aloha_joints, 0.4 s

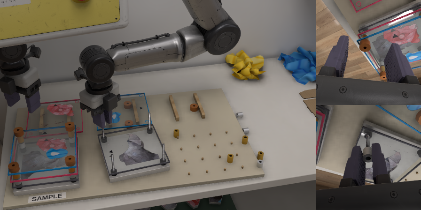R joints 15 38 -95 129 12 -90 64, 102 -113 905, 0 0 -100, 50 -87 0, 14. L joints 15 31 -80 133 21 -104 42, 164 76 966, 0 -1 -100, -70 -71 1, 56. Torso joints 634. Base. Camera -801 46 1628, 76 -26 -60, -33 -94 0
[0.266, 0.533, -1.404, 2.323, 0.361, -1.815, 0.730, 0.60, 0.256, 0.657, -1.650, 2.251, 0.212, -1.579, 1.115, 0.15, 0.634, 0.000, 0.000, 0.000]

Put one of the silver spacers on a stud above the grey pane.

[0.265, 0.532, -1.404, 2.323, 0.361, -1.815, 0.730, 0.60, 0.249, 0.640, -1.672, 2.129, 0.187, -1.475, 1.113, 0.30, 0.634, 0.000, 0.000, 0.000]
